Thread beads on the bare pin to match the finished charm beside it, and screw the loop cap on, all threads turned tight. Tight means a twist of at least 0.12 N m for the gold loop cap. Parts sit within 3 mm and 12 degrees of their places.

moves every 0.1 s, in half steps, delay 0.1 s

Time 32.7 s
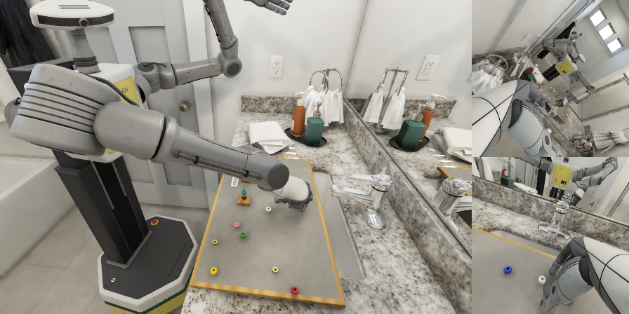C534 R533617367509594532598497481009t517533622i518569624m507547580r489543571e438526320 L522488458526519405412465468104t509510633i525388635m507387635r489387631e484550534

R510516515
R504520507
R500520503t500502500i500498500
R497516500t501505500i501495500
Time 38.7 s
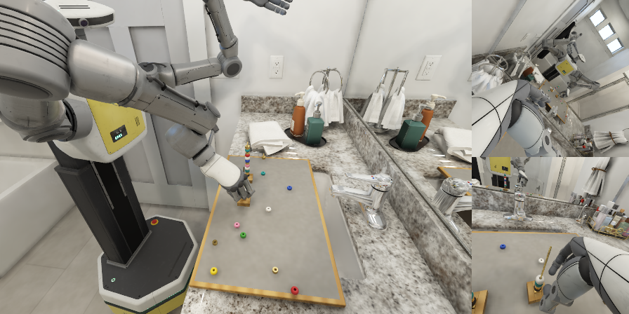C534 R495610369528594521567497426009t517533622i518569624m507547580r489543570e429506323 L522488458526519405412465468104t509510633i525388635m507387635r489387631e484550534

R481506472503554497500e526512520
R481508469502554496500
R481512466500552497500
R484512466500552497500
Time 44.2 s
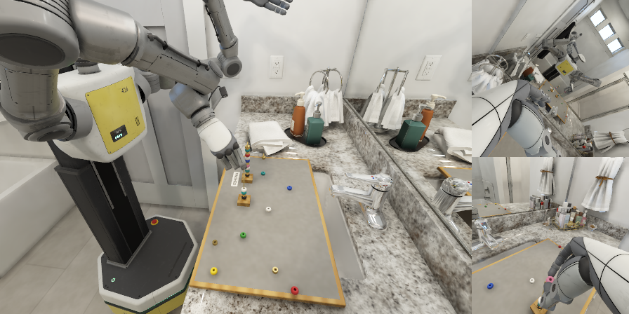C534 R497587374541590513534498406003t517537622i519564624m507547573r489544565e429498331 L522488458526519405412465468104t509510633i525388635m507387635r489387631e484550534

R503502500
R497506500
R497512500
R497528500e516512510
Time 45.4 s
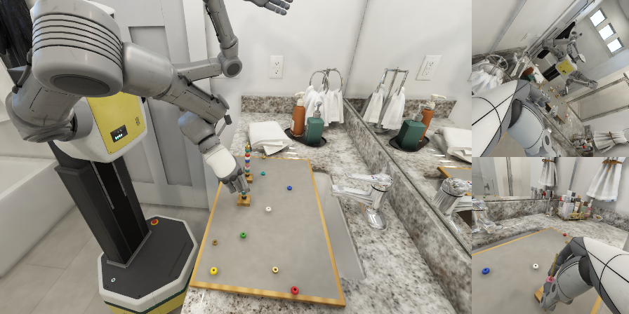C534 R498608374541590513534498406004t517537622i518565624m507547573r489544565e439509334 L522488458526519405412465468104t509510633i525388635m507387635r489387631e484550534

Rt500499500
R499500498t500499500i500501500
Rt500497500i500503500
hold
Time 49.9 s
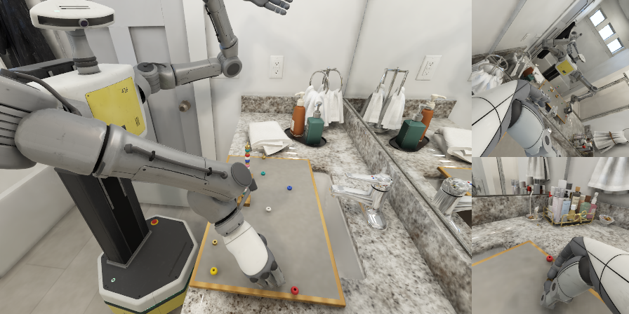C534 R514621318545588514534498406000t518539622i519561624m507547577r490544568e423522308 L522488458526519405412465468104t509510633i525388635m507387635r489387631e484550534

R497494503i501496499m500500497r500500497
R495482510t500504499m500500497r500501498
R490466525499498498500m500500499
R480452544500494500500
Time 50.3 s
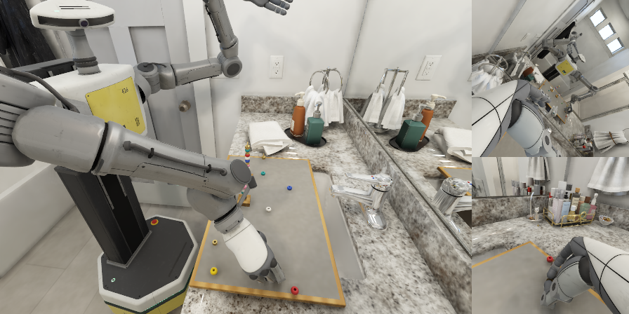C534 R513618321545588514535497406000t518539623i519561624m507547573r489544565e422520308 L522488458526519405412465468104t509510633i525388635m507387635r489387631e484550534

R473442561500492500500e489460512
R468440570498488501500e490456516
R465444578498486501500e491462514
R462448581500484500500e489464512
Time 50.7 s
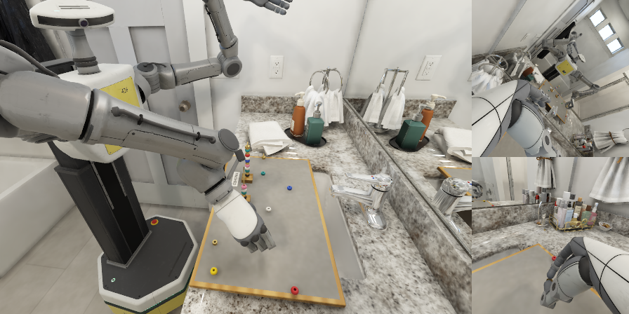C534 R508606335543588517542497409000t518539623i519561624m507547574r489544565e418511310 L522488458526519405412465468104t509510633i525388635m507387635r489387631e484550534

R461452582501484502500t500505499i500496498e491466514
R459454581501486502500m500500499e492466518
R461454582501486502500t501505498r500500499e497468521
R462450584500488500500i501495498m500500499e501466526
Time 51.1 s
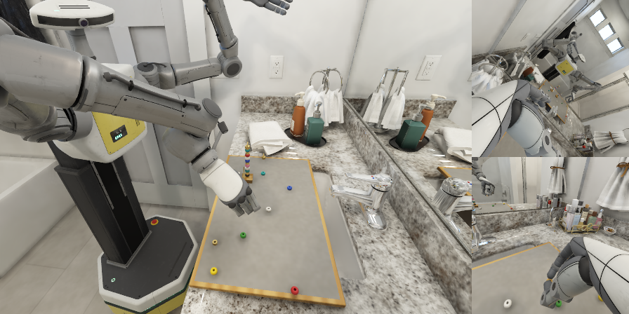C534 R500597352541588522551497414000t518539623i519561624m507547573r489545565e416503314 L522488458526519405412465468104t509510633i525388635m507387635r489387631e484550534

R468450581500490500500r500501499e505466530
R471454579500490500500e506468532
R479460567501492502500e508474530
R485472550i501496498
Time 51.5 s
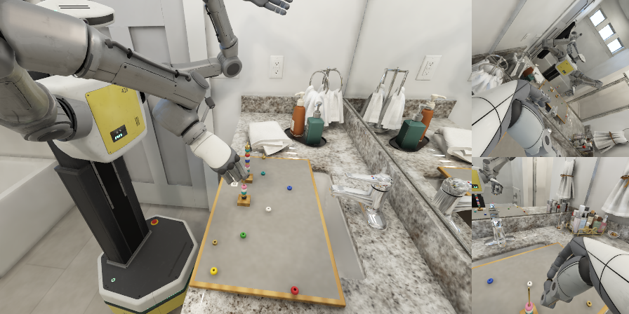C534 R494587368540588524557497418000t518540623i519561625m507547572r489545564e417496320 L522488458526519405412465468104t509510633i525388635m507387635r489387631e484550534

R494484529t500504499
R498494513500498500500r500499501
Ri500496498m500500501
hold
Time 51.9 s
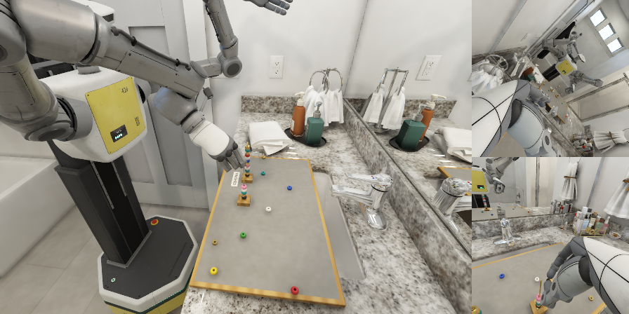C534 R494586372539589524558497418000t518540623i519561625m507547573r490545565e418495322 L522488458526519405412465468104t509510633i525388635m507387635r489387631e484550534

R496498498
hold
hold
R496498498
hold
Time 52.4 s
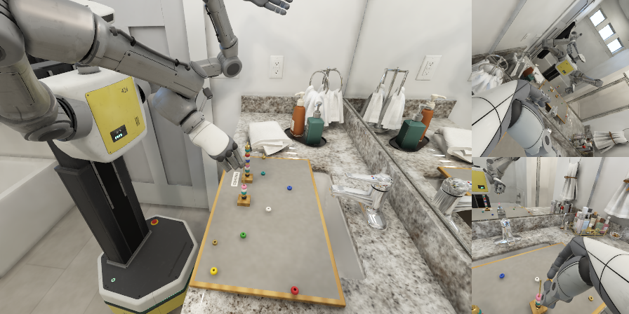C534 R493585372539589525558497418000t518539623i519561624m507547573r490544565e417495322 L522488458526519405412465468104t509510633i525388635m507387635r489387631e484550534

hold
hold
R508500503
R519500507
R521502508
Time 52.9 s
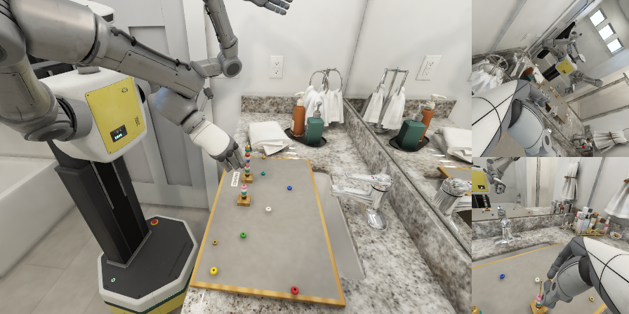C534 R495586373539589525558497418000t518539623i519561624m507547573r490544565e419495323 L522488458526519405412465468104t509510633i525388635m507387635r489387631e484550534

R517502507
R508504503
R500504500
R497508497
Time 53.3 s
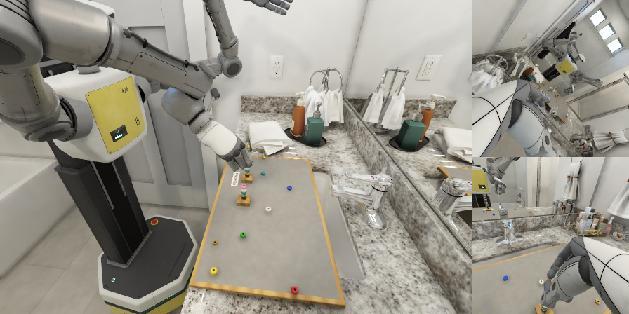C534 R498587374539589525558497418000t518539623i519561624m507547573r490544565e421496324 L522488458526519405412465468104t509510633i525388635m507387635r489387631e484550534

R499512498
R497524500
R497536500
R497552500e532526509
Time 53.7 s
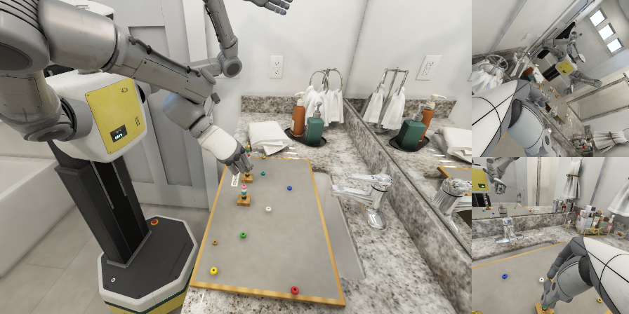C534 R498592374539589525558497418000t518539623i519561624m507547573r490544565e424499324 L522488458526519405412465468104t509510633i525388635m507387635r489387631e484550534

R497560500e536530511
R497554500
R497538500t500503499i500497499
R496520498t500501500i500499500
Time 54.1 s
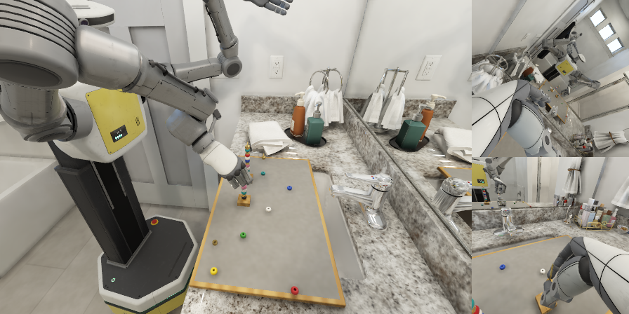C534 R498603374539589525558497418000t518539623i519561625m507547573r490544565e430504326 L522488458526519405412465468104t509510633i525388635m507387635r489387631e484550534

R496508498t500499500i500501500
hold
Rt500498500i500502500
Rt500497500i500503500m500500502r500500502
Rt499495499i499505499m500499503r500499504
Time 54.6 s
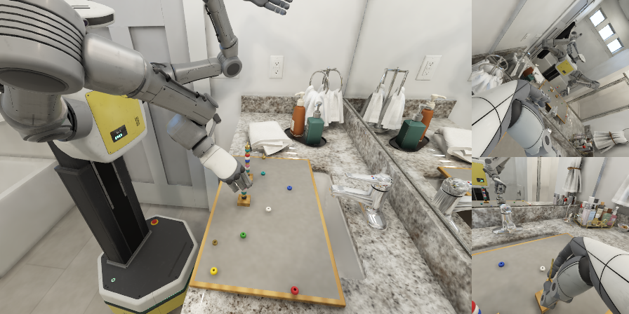C534 R498604374539589525558497418001t518538623i519563625m507547573r490544565e431505326 L522488458526519405412465468104t509510633i525388635m507387635r489387631e484550534

Rt499495499i499506499m500499504r500499505
Rm499500502
Ri500502500m499500502r500500502
R486490493m500500502
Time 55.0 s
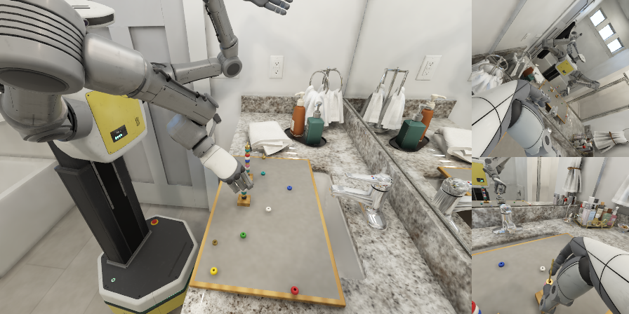C534 R498604374539589525558497418009t517533622i518569624m507547577r490543570e431505326 L522488458526519405412465468104t509510633i525388635m507387635r489387631e484550534

R471476483m500500502r500500501
R463456479500508500500m500501502
R469440482500518500500
R489434494500522500500e481462514
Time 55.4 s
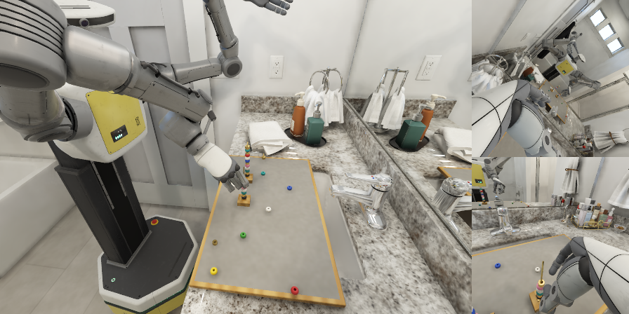C534 R493598370540589523554497416009t517532622i518569624m507547580r490543571e424500323 L522488458526519405412465468104t509510633i525388635m507387635r489387631e484550534

R511438506500524500500
R540446518500524500500
R561460527500526500500
R581480532500526500500
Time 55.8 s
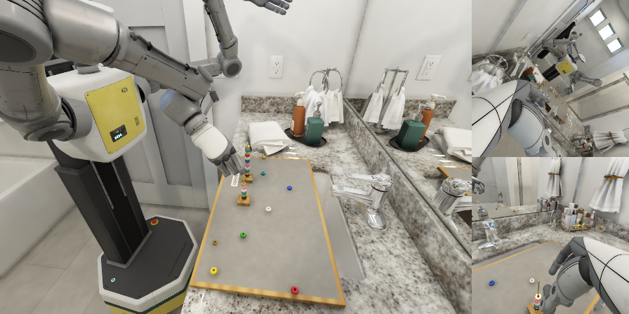C534 R497586372544588516539497408010t517532622i518569624m507547580r490543571e426495331 L522488458526519405412465468104t509510633i525388635m507387635r489387631e484550534

R592500539500526500500
R595520542502526499500e581540586
R592536544500526497500
R582554542500526497500
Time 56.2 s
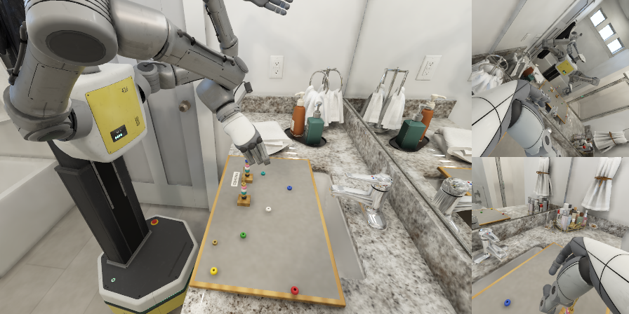C534 R517587380545589508521498402010t517532622i518569624m507547580r490543571e442502348 L522488458526519406412465468104t509510633i525388635m507387635r489387631e484550534

R571570542500526497500
R551584537500528497500
R532594533500530497500
R515590524500524497500
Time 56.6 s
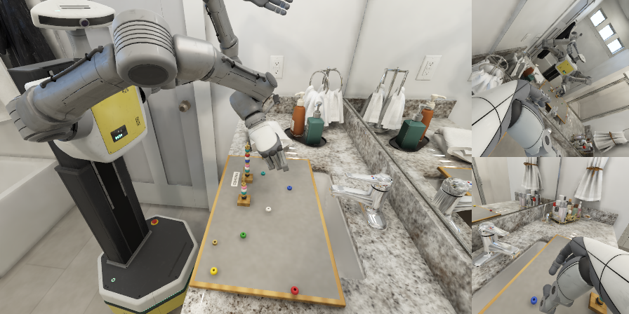C534 R531603388546589498501498400010t517532622i518569624m507547580r490543571e456519365 L522488459526519406412465468104t509510633i525388635m507387635r489387631e484550534

R506574513500514497500
R500546503
hold
R497500497
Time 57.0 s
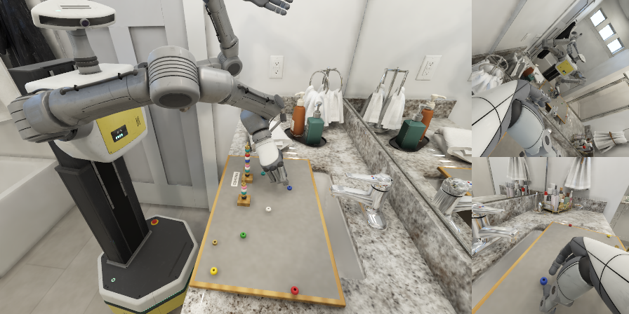C534 R533616391547588494491498400010t517532622i518569624m507547580r490543571e460528369 L522488459526519405412465468104t509510633i525388635m507387635r489387631e484550534

hold
hold
hold
R499498498
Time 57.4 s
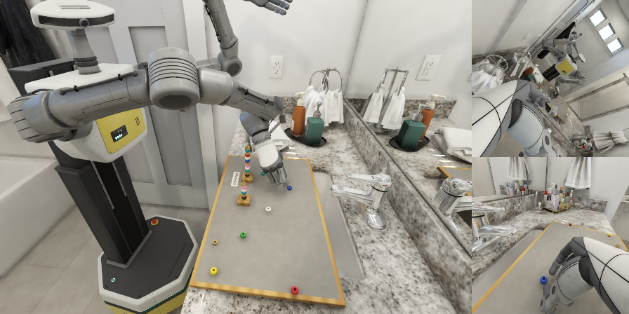C534 R533616391547588494492498400010t517532622i518569624m507547580r490543571e460528369 L522488459526519405412465468104t509510633i525388635m507387635r489387631e484550534

hold
R497498497
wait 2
R500500497
R506502492
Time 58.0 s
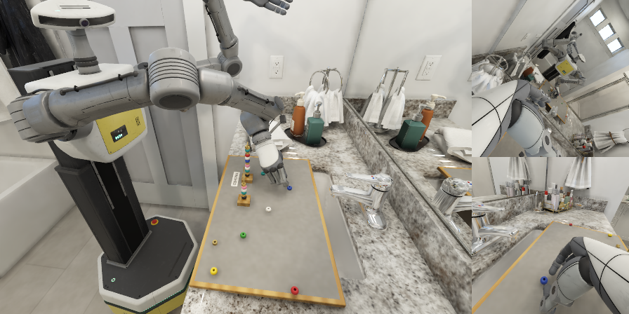C534 R533616390547588494492498400010t517532622i518569624m507547580r490543571e460528369 L522488459526519405412465468104t509510633i525388635m507387635r489387631e484550534

R512508487
R512512484
R509516486
R506518492
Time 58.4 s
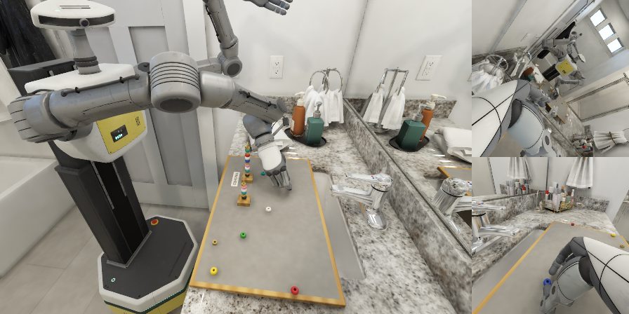C534 R536619388547588494492498400010t517532622i518569624m507547580r490543571e460531368 L522488458526519405412465468104t509510633i525388635m507387635r489387631e484550534

R500520497t500502500i500498500
R497516500t501505500i500495500
R496508498
R496502498t501504500i501495500
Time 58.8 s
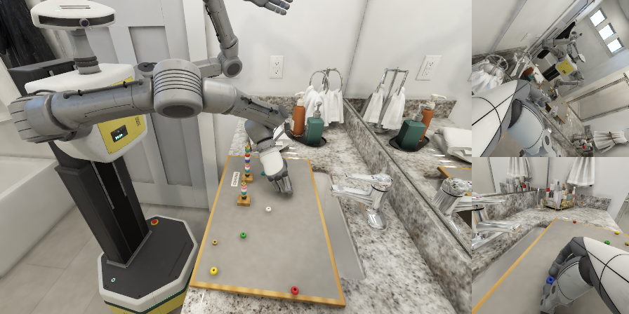C534 R537622388547588494492498400006t517535622i518567624m507547580r490543571e461533369 L522488459526519405412465468104t509510633i525388635m507387635r489387631e484550534

Rt500500501i500499500
Rt500503499i500497498m500500499r500500499
Ri500496498m500500496r500500497
Rt500504499
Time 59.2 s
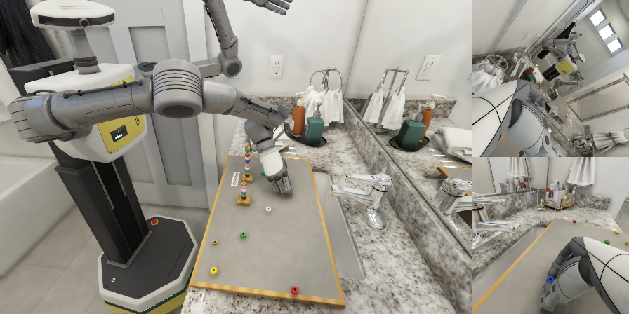C534 R536622387547588494492498400004t517537622i518565623m507547579r490543571e461533369 L522488459526519405412465468104t509510633i525388635m507387635r489387631e484550534

Rm500500497r500500497
R497498497m500500497r500500497
R497486497
R496466495m500500497r500501497
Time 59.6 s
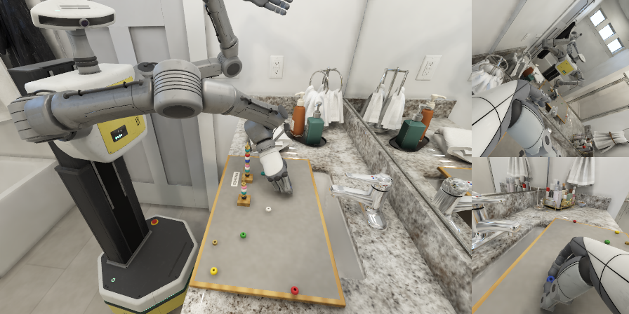C534 R536622387547588494492498400003t517537622i519565623m507547575r490543566e461533369 L522488459526519405412465468104t509510633i525388635m507387635r489387631e484550534

R492438494500496500500
R484418490498490501500
R473404484500484500500
R463404476500480500500
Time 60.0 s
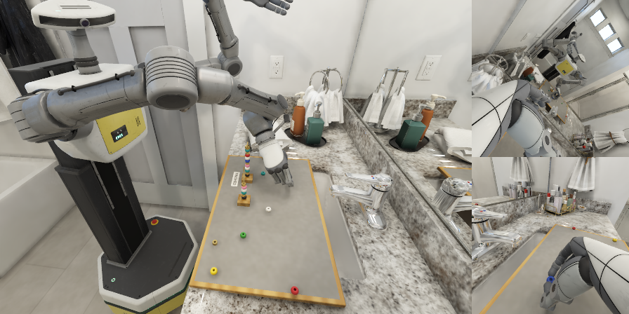C534 R535609386547588496496497400003t517537622i519565623m507547572r490544564e456521363 L522488459526519405412465468104t509510633i525388635m507387635r489387631e484550534

R450410470500478500500e451418442
R437420467500476500500
R423436467500476500500
R412454466500476503500
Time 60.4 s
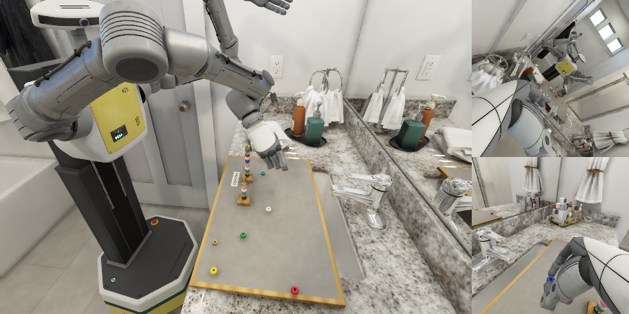C534 R524591381548588504513497401003t517537622i519565623m507547572r490544564e444503349 L522488459526519405412465468104t509510633i525388635m507387635r489387631e484550534

R402472467500474503500
R400484468500474500500
R407492473500476500500
R419500478500478503500e448484450
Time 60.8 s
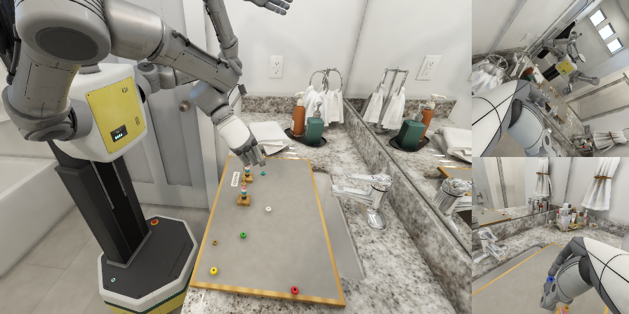C534 R504586375546588512531497405003t517537622i519565623m507547572r490544564e429495334 L522488458526519405412465468104t509510633i525388635m507387635r489387631e484550534

R443504486500482503500
R463504495500488503500
R482502497
hold
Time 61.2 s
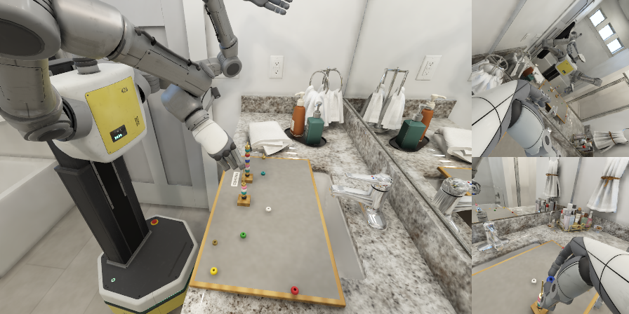C534 R493586373544588517542497409003t517537622i519565623m507547572r490544564e423494329 L522488458526519405412465468104t509510633i525388635m507387635r489387631e484550534

R497500500500500500500
hold
hold
R510498502
R521500503
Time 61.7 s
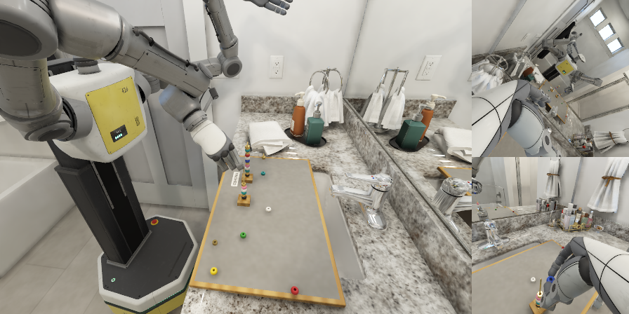C534 R493587373543588517542497409003t517537622i519565623m507547572r490544564e424494329 L522488458526519405412465468104t509510633i525388635m507387635r489387631e484550534

R522500504
R517502504
R510502502
R503504500
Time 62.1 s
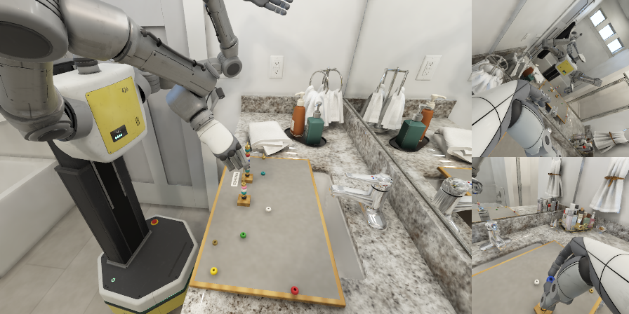C534 R498587374543588517542497409003t517537622i519565623m507547572r490544564e426495330 L522488458526519405412465468104t509510633i525388635m507387635r489387631e484550534

R499506498
R497512500
R497522500
R497532500
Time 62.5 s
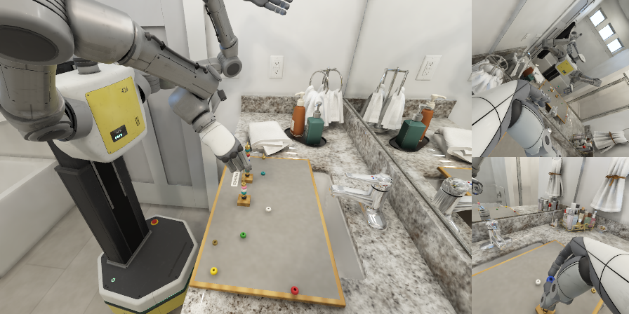C534 R499589374543588517542497409003t517537622i519565623m507547572r490544564e428497331 L522488458526519405412465468104t509510633i525388635m507387635r489387631e484550534

R496544498
R496552498e530528511
R497546497e528526510
R499532498t500503499i500497499e521520508
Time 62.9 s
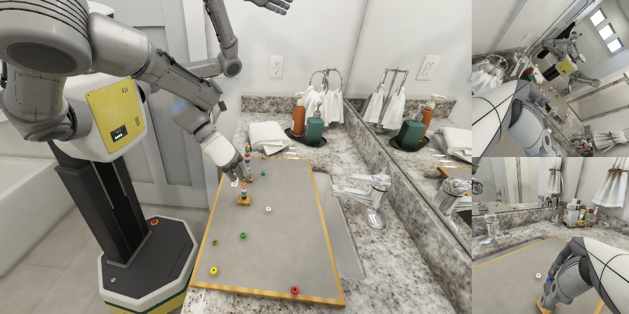C534 R498599374543588517542497409003t517537622i519565623m507547572r490544564e433502332 L522488458526519405412465468104t509510633i525388635m507387635r489387631e484550534

R497518500t500501500i500499500
Rt500499500i500501500
R496500498
Rt500499500i500501500
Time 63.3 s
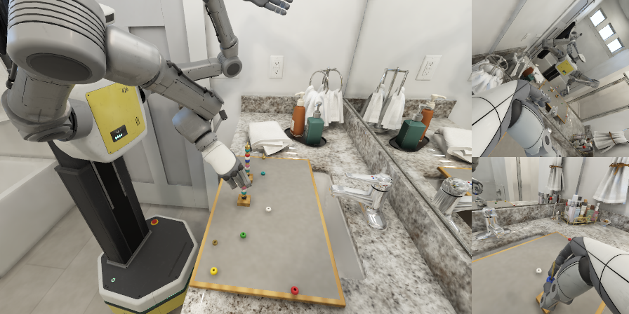C534 R499603374543588517542497409005t517536622i518566624m507547572r490544564e435503333 L522488458526519405412465468104t509510633i525388635m507387635r489387631e484550534

Rt500499500i500501500
Rt500498500i500502500
Rt500498500m500500502r500500502
R496498498t500498500m500500505r500499504
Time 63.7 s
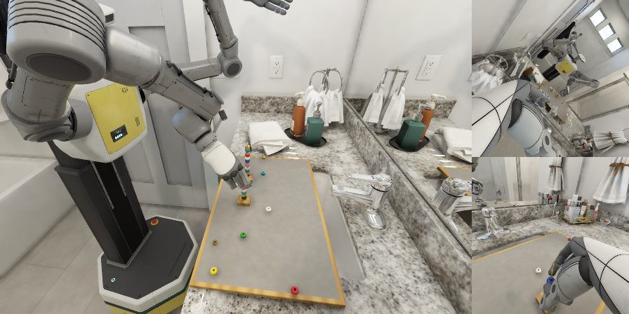C534 R498603374543588517542497409007t517534622i518568624m507547572r490544564e435503333 L522488458526519405412465468104t509510633i525388635m507387635r489387631e484550534

R486494491500498500500m500500506r500499505
R477492480500494500500m500500505r500499504
R482496468500490500500r500500503
R494504457500486500500
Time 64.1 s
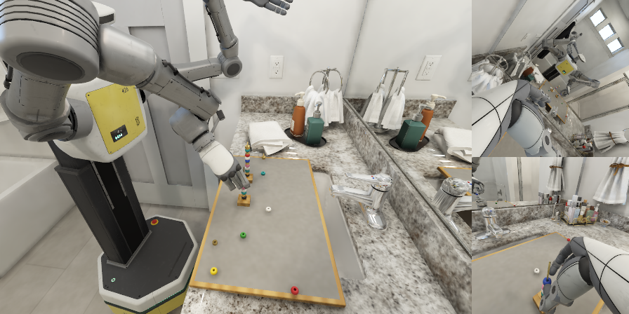C534 R496602372543588518544497410009t517533622i518568624m507547579r490543570e431502328 L522488459526519405412465468104t509510633i525388635m507387635r489387631e484550534

R516516446500482500500m500500501
R534526438500480500500
R543532446498482501500
R546534465498484501500e508528488
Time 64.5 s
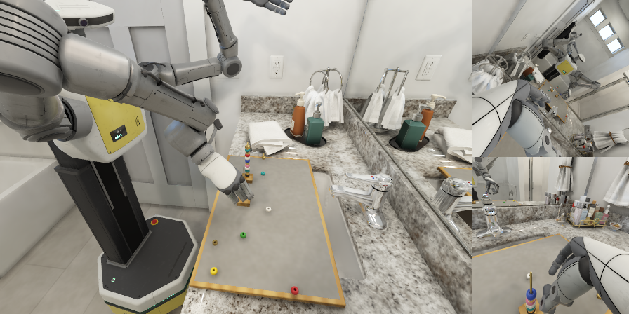C534 R500606361540589524555497417009t517533622i518568624m507547580r490543571e426507319 L522488458526519405412465468104t509510633i525388635m507387635r489387631e484550534

R549534489500484500500e525528505
R549532510500484500500
R538530520500488500500
R527524522
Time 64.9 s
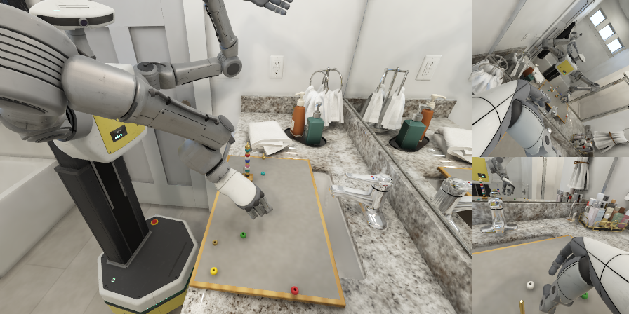C534 R510614359536589527565498424009t517533622i518568624m507547580r490543571e431512321 L522488458526519405412465468104t509510633i525388635m507387635r489387631e484550534

R512514516500496497500
hold
hold
hold
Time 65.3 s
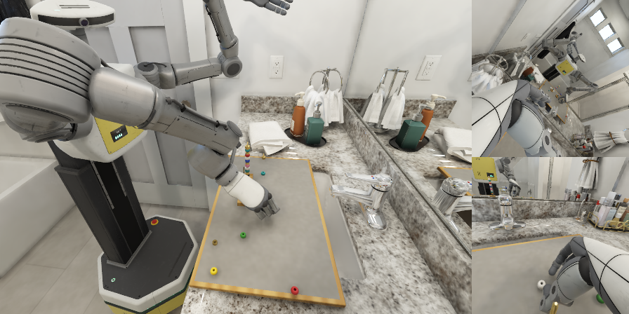C534 R513616362536589528566497425009t517533622i518568624m507547580r490543571e433514322 L522488458526519405412465468104t509510633i525388635m507387635r489387631e484550534

R505504506
R512508511
R513514512
R509516508500502500500
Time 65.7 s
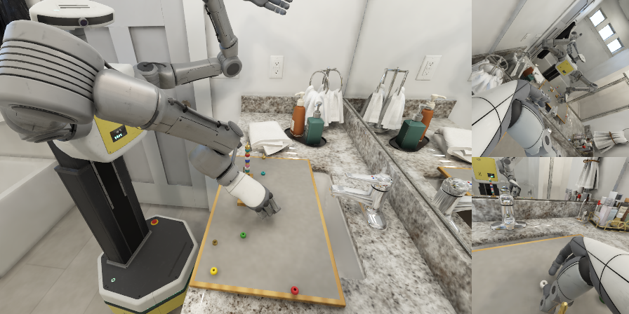C534 R515618363536589528566497425009t517533622i518568624m507547580r490543571e435516323 L522488458526519405412465468104t509510633i525388635m507387635r489387631e484550534

R504518505
R498518501500500500500t500502500i500498500
R497516500t501505500i500495500
R497510500i500495500
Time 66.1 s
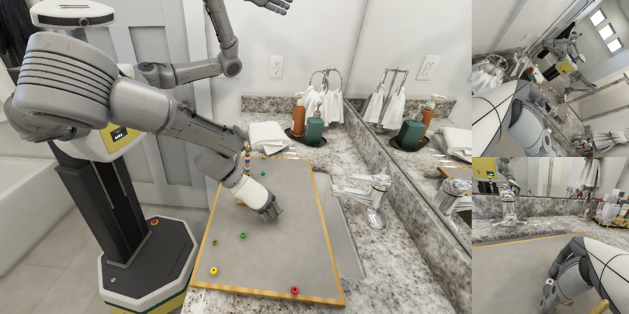C534 R516622364536589528566497425007t517534622i518567624m507547580r490543571e438519324 L522488458526519405412465468104t509510633i525388635m507387635r489387631e484550534

R497504500t501505500i501495500
Rt500501500i500498499
Rt500503499i501496498m500500497r500500498
Rr500500497
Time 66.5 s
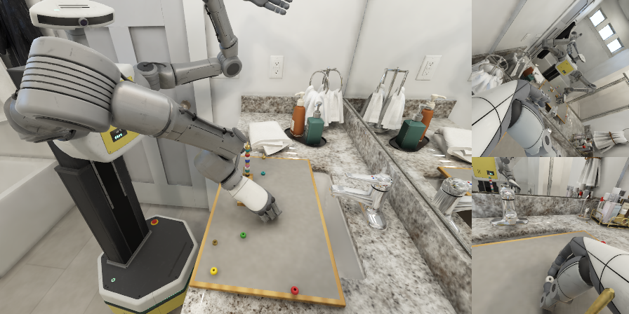C534 R516622364536589528566497425003t517537622i519565624m507547580r490543571e438519324 L522488459526519405412465468104t509510633i525388635m507387635r489387631e484550534

Rt500504499i500495498m500500496r500500497
Rm500500497r500500497
R499500498m500500497r500500497
R496486495m500500497r500501497
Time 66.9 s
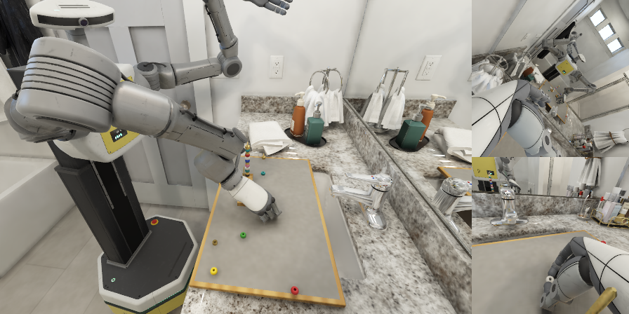C534 R516622364536589528566497425003t517537622i519564624m507547575r490544567e438519324 L522488458526519405412465468104t509510633i525388635m507387635r489387631e484550534

R493468492
R484442482m500501498e469458492
R472422474500502500500t500503499i500497499
R458414476m500500501
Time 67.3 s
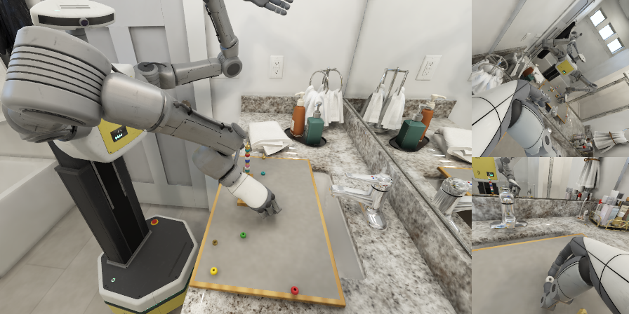C534 R514614362536589528566497425003t517537622i519564624m507548572r490545564e431511322 L522488458526519405412465468104t509510633i525388635m507387635r489387631e484550534

R444418485r500500501
R435424504501502502500
R432430525e452450500
R438436544498502501500
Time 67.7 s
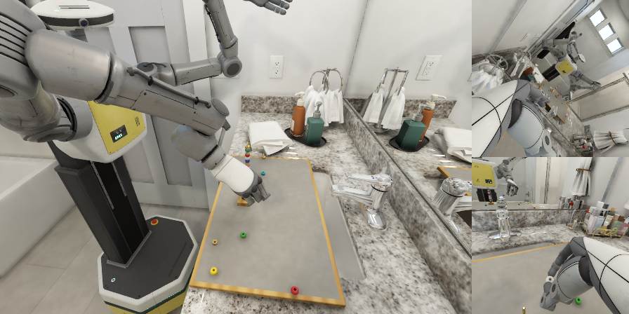C534 R503598361536589528565498424003t517537622i519564624m507547573r490545565e418500318 L522488458526519405412465468104t509510633i525388635m507387635r489387631e484550534

R447442552t500504499
R466458549t500504499i501496498m500500499r500500499
R482474537501500502500t500504499
R493488519t500504499
